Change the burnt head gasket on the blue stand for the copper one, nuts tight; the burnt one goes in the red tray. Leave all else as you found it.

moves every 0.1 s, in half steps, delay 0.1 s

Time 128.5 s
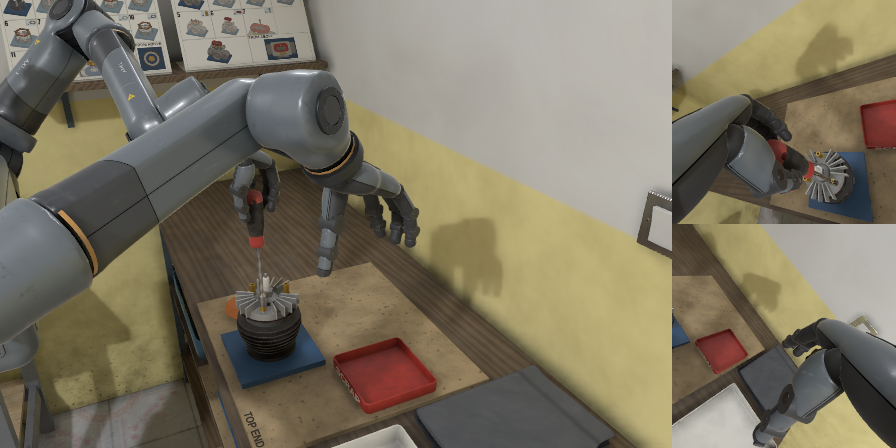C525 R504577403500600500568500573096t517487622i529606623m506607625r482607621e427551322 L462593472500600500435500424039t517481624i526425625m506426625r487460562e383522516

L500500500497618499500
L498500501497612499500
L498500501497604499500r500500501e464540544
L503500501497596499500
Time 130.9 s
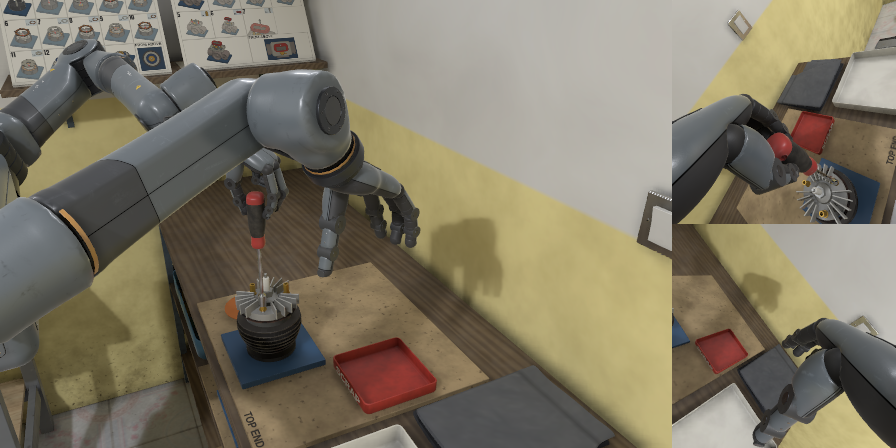C525 R504577403500600500568500573096t517487622i529606623m506607625r482607621e427551322 L461593472499600500401499513023t516473623i525432624m506435623r487460559e372544540

L503498496502380499500e570456431
L502498499503380501500t503487497r500499499e571450415
L500498500503380501500e570454405
L498498501503380501500e563464401
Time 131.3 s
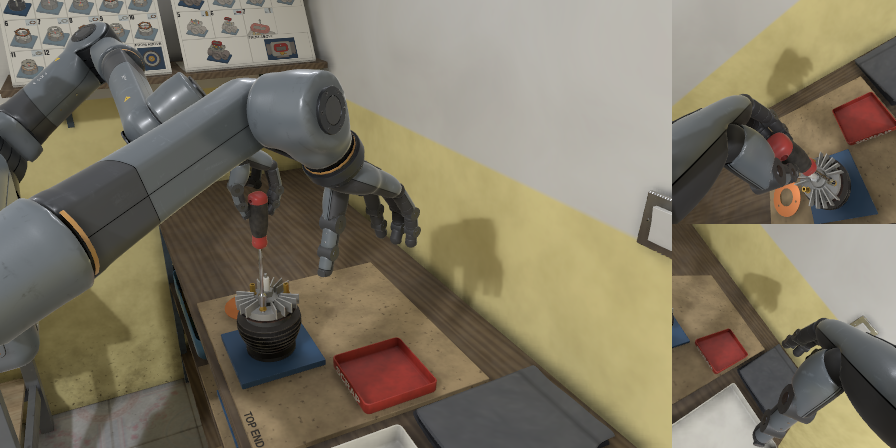C525 R504577403500600500568500573096t517487622i529606623m506607625r482607621e427551322 L462593472500600498427499432023t516473623i525432624m506435623r487459558e385534526

L497500499504380503500e546450381
L499498498504388503500e525440367
L498496496503428501500e510460407
hold
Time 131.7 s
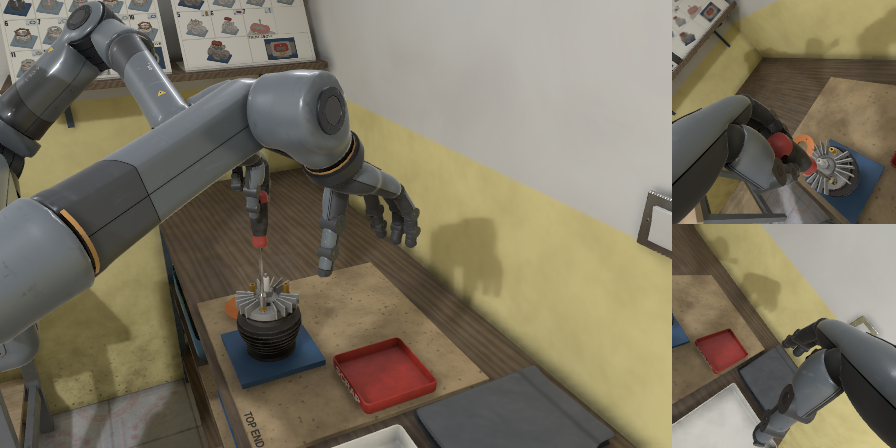C525 R504578403500600500569500573096t517487622i529606623m506607625r482607621e427551322 L462593472500600499505499400022t517473623i525432624m506435623r487458557e395524502

L499498503
Lt501491498i500505499m500503499r500499499
L499498503500500500500
hold
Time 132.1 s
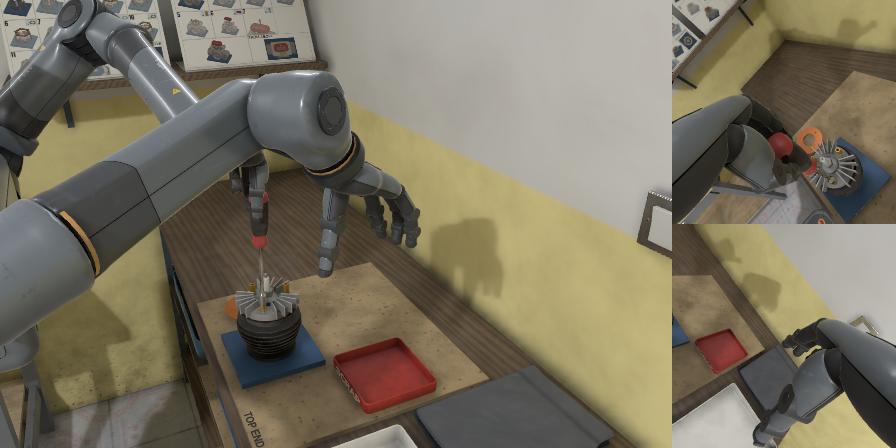C525 R504577403500600500568500573096t517487622i529606623m506607625r482607621e427551322 L462593472500600500516500401023t517473623i525432624m506435623r487458557e395523498

Lt501496499i500503500m500502500
L499498498500502500500t501500500i500501500m500501500r500501501e495490491
L498498501500528500500t500501500i500499500m500499500e477476494
L498500501500570500500t500501500i500498500m500498500
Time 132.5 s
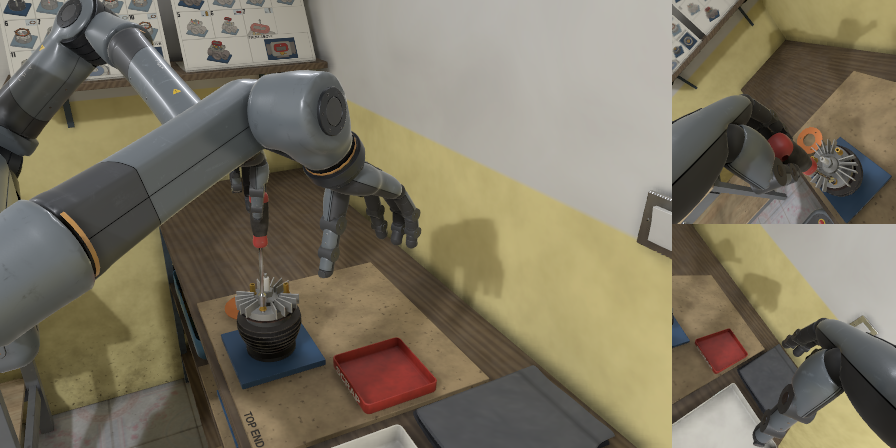C525 R504578403500600500568500573096t517487622i529606623m506607625r482607621e427551322 L462593471500600500516500401024t517474623i526431625m506435624r486457556e394522497

L497500504500600500500t500501500i500498500m500497500
L496500502499612498500t500502500i500497500m500497500
L499500503497614499500t500507500i501494500m500493500r500501503
L501500502498616501500t499508500i500495500m500493500r500501505
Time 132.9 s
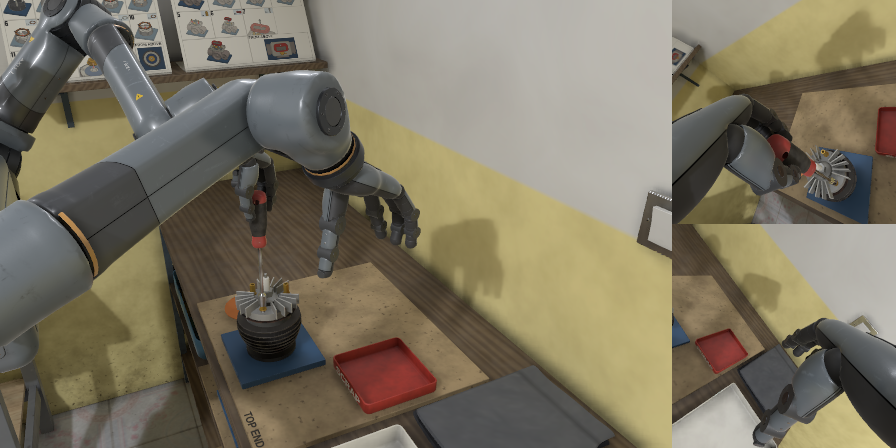C525 R504577403500600500568500573096t517487622i529606623m506607625r482607621e427551322 L462593471500600500452500412029t517476624i526428625m506432624r487458557e385519509

L500500500498616501500t499505500i500498500r500501505e436538593
L499500498497614499500t500501500i500501500m500498501r500500506
L500500500497608499500r500500505e450544565
L499500503499600498500
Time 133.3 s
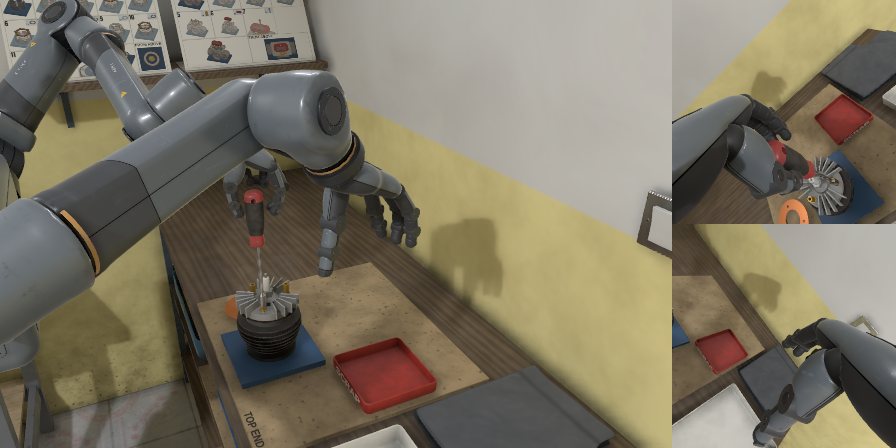C525 R504578403500600500568500573096t517487622i529606623m506607625r482607621e427551322 L462593471499600500402499479041t517482624i526424625m506425624r487459563e372527528

L501500502497594499500t500497500i500502500m500503500
L503500501498590501500t500491500i499508500m500508500e505554536
L503500501498588501500t500498500i500503500m500502500e529582539
L503500501498572501500t500494499i500503499m500503499r500500499e535582531
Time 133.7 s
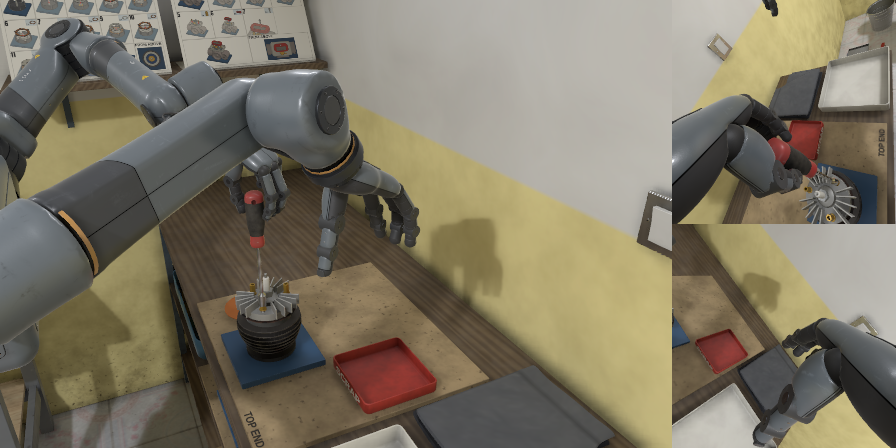C525 R504577403500600500568500573096t517487622i529606623m506607625r482607621e427552322 L461593471500600501413500548034t517479624i526428625m506428625r487459566e369536537

L501500502498536501500t501489498i500504499m500505498r500500497
L500500500500492500500t501484496i499507498m500508497e495492498
L497498499500448500500r500500497e473446483
L496498497500420500500i499507499m500508498r500500497
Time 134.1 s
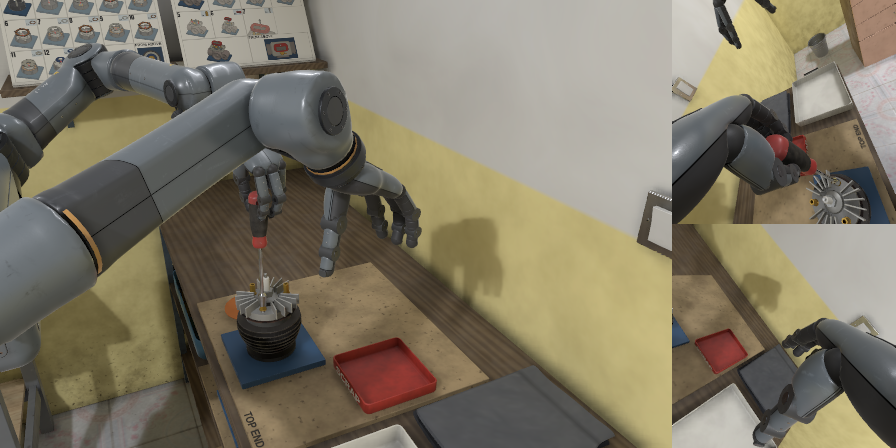C525 R504578404500600500568500573096t517487622i529606623m506607625r482607621e427551322 L462593472500600500429500570026t517473623i526431624m506431624r487459564e372545541

L496498497502408499500t501488497
L500500500502406499500r500500497e506458472
L503500501500400500500
L503500501500392500500r500499497e542454446
